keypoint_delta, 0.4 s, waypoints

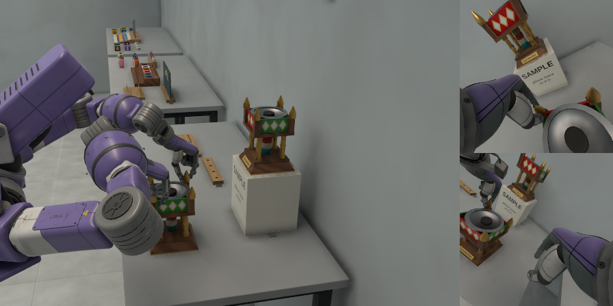R -173 586 1041, 3 100 1, 93 -3 36, 17, tips 15 24 124, 15 69 125, 6 43 74, -10 40 66. L -116 648 1316, 2 100 -1, -88 1 -48, 5, tips 14 -32 124, 16 -60 125, 7 -45 63, -10 -43 56. Base. Camera 833, 1 40 92, 100 -2 0

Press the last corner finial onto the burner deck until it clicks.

R501500501496500498505500501t500500500i500500500m500500499r500500499 L501519500502501503493501497t506467484i507532484m500500500r500500500 B500500500
